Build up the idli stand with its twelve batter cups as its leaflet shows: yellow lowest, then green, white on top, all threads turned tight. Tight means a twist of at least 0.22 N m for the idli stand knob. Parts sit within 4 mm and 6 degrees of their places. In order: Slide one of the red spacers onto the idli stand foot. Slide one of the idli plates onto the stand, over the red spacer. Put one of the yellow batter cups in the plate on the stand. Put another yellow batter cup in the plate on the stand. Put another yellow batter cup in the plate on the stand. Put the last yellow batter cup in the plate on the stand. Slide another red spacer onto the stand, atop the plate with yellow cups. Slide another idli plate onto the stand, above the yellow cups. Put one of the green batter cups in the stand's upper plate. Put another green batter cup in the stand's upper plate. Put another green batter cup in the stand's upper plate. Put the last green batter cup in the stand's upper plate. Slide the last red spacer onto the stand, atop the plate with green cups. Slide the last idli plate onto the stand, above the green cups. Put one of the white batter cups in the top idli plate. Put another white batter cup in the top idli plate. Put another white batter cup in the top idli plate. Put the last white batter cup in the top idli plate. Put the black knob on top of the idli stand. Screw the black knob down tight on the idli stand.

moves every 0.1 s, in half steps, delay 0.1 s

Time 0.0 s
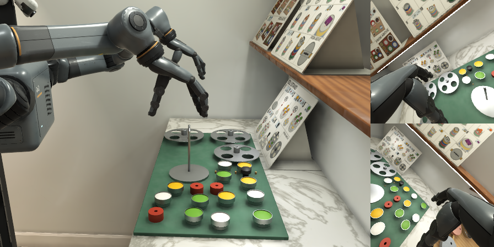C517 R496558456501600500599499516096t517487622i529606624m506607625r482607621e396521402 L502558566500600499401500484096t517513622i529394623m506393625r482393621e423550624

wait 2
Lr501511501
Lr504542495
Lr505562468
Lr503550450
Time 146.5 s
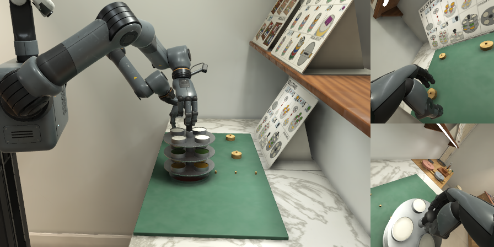C517 R505587533500600501515501401029t516524623i526569624m506569624r486543557e459510484 L497616606500600500422500438056t517490624i527418625m506417624r487459566e409530640

R500498502502466502500t500499500i500502500m500502500
R498500502500436502500t501499500i500503500m500502500
R498502500500410500500t500498500i500503500m500503500
R498500498502398500500t500496500i500503500m500504500
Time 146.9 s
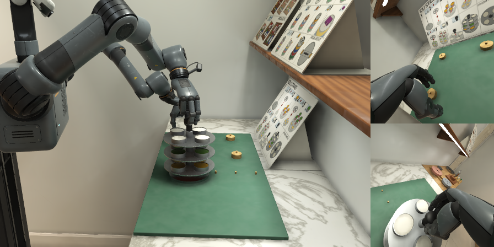C517 R505587533500600501541501409033t516521623i526571625m506571625r486543557e457506480 L497616606500600500422500438056t517490624i527418625m506417624r487459566e409530640

R496500499502396502500m500503500
R496500499502398502500t500499500
R496502501502398500500i500501500r500499504e490506400
R498502500502396500500t501500500i500501500r500499505
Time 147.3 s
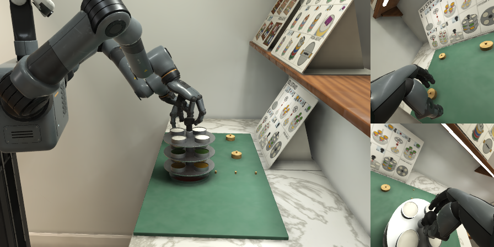C517 R505587533500600501593501463040t515518623i526574625m506575625r486543557e455504461 L497616606500600500422500438056t517490624i527418625m506417624r487459566e409530640

R498502498500396502500t501500500r500499505
R497500496502398502500r500499505e486528417
R500500498502400502500r500499504
R500500498502410500500r500499504
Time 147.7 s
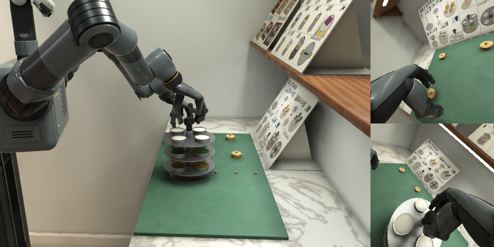C517 R505587533500600501592500539040t516518623i526575625m506575625r487541563e453508442 L497616606500600500422500438056t517490624i527418625m506417624r487459566e409530640

R502498500504424499500
R502500500502430502500
R502500500500430502500e526556480
R502500500500428500500e539588478
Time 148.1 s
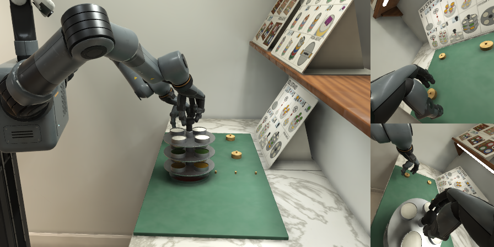C517 R505587533500600501553499585040t516518623i526575625m506575625r487540567e452513435 L497616606500600500422500438056t517490624i527418625m506417624r487459566e409530640

R504500497502424500500e543600488
R504500497502412502500e546594514
R502500498500402502500
R500500500500396500500
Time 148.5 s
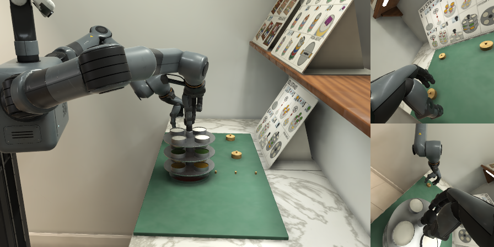C517 R505587532500600501497499600040t516518623i526575625m506575625r487540567e461532433 L497616606500600500422500438056t517490624i527418625m506417624r487459566e408531640

R500500502500396500500e542538583
R500500502500396500500
R500500500498404500500
R500500500496430499500e515502575
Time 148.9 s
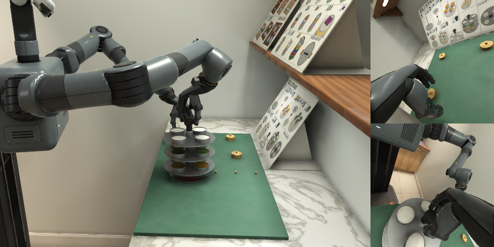C517 R506587532500600502428498569040t516518623i526575625m506575625r487540567e470542449 L497616606500600500422500437056t517490624i527418625m506417624r487459566e409531640

R500500500496458499500e505486548
R498500500498480498500
hold
R502500498
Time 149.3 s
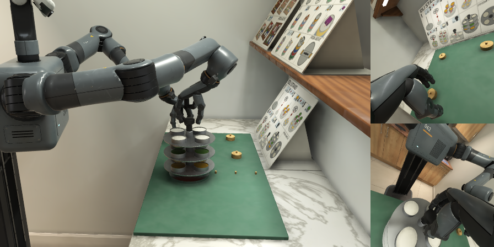C517 R505587532500600501408500538040t516518623i526575625m506575625r487540567e472541460 L497616606500600500422500437056t517490624i527418625m506417624r487459566e409530640

R502500498
hold
Rt500501500i500499500m500498500
Rt500507500i499494500m500493500
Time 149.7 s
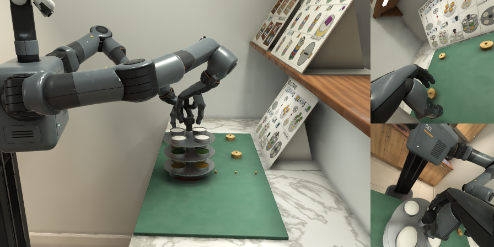C517 R505587532500600501408500538040t516518623i526575625m506575625r487540567e472541461 L497616606500600500422500438056t517490624i527418625m506417624r487459566e409530640

R498500498498502500500t500508500i499492500m500492500
R498500498498512500500t501505499i500498499m500498499r500500499
R500500498500528500500t501509498i500497499m500497498r500500497
R500500498500556500500t502516496i500494498m500494497e486488441
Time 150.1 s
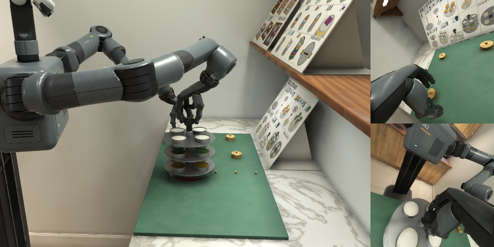C517 R505587532500600500410500544031t516523623i526571624m506570625r487540566e472541460 L497616606500600500422500437056t517490624i527418625m506417624r487459566e409530640

R500500498500588500500r500500497
R498498498502604500500t502516496i499490498m500492497r500500497
R496498499502608500500m500492498r500500497e457462407
R498498500502604500500r500500497
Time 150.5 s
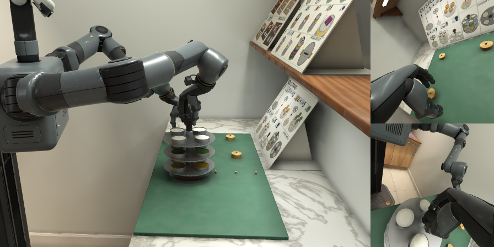C517 R505587532500600500457500590029t516525623i526571624m506570624r487541562e468538444 L497616606500600500422500438056t517490624i527418625m506417624r487459566e409530640

R498500500500596500500r500500497e454444448
R498500500500590498500
R500500500500584498500r500501498e464440485
R498500502502578498500
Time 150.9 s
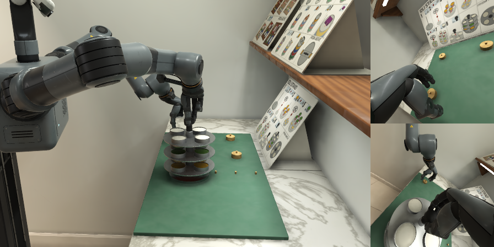C517 R505587532500600500526500597028t516525623i526571624m506569624r487541559e458526432 L497616606500600500422500438056t517490624i527418625m506417624r487459566e409530640

R498498502502578498500
R498498502502580500500r500501499e499494506
R501498504500578498500e516514512
R501498504500566498500
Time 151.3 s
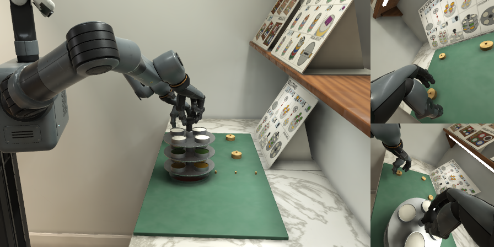C517 R505587532499600501575500566028t515525623i526570624m506569624r487542557e455520432 L497616606500600500422500438056t517490624i527418625m506417624r487459566e409530640

R500498502500548498500
R500498502500526498500
R500498502500510498500
R502498502500502500500t505517496i499492498r500501499
